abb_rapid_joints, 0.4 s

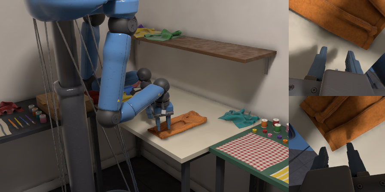R joints -23 -23 127 5 -97 -55, 289 -109 63, 8 12 -99, 98 -20 5, 40. L joints -38 -17 123 -2 -97 -19, 304 50 65, 14 -7 -99, -83 -56 -8, 40. Torso joints 686. Base. Camera -340 -1443 766, 35 87 -34, 92 -39 -5
T_ROB_R: MoveAbsJ [-22.6,-23.3,127.4,4.8,-97.3,-55.4], vmax, fine, tool0;
T_ROB_R: g_MoveTo 39.6;
T_ROB_L: MoveAbsJ [-38.1,-17.2,123.4,-2.0,-97.2,-18.5], vmax, fine, tool0;
T_ROB_L: g_MoveTo 39.8;
Set_torso [686.1];
Set_base [0.0,0.0,0.0];

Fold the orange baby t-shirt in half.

T_ROB_R: MoveAbsJ [-22.2,-24.6,126.9,4.6,-94.9,-67.6], vmax, fine, tool0;
T_ROB_L: MoveAbsJ [-47.1,-16.8,121.4,-3.4,-95.8,-20.3], vmax, fine, tool0;
